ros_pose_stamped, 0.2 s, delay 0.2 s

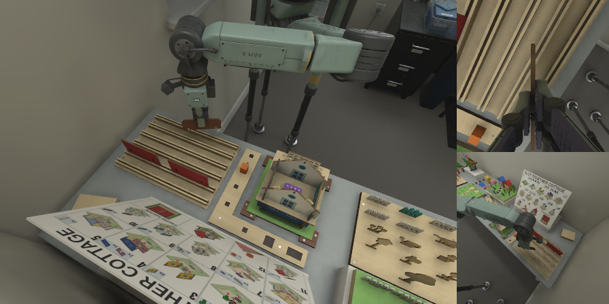R 639 -113 121, 1 0 -100, -88 -48 0, 3. Base. Camera 1004 153 621, -50 -24 -83, -43 90 -1
pose: {position: {x: 0.6387, y: -0.1132, z: 0.1210}, orientation: {x: -0.861, y: 0.509, z: -0.003, w: 0.000}}
gripper: {position: 0.0029}
base: {forward: 0.0000, left: 0.0000, turn_left: 0.000}

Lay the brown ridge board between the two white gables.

pose: {position: {x: 0.6590, y: -0.0262, z: 0.1588}, orientation: {x: -0.927, y: 0.376, z: -0.003, w: 0.002}}
gripper: {position: 0.0000}
base: {forward: -0.0001, left: 0.0000, turn_left: 0.000}
